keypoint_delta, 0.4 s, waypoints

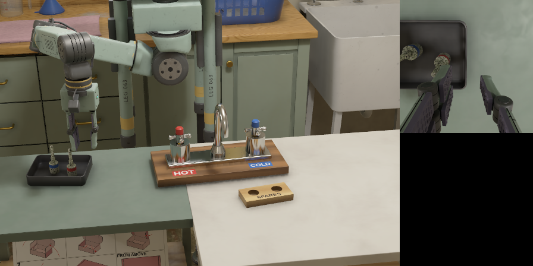R -303 730 1473, 0 100 0, 100 0 -3, 34. Camera 838, -1 44 90, 100 2 0

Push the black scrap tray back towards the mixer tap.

R502549500519499500483499501
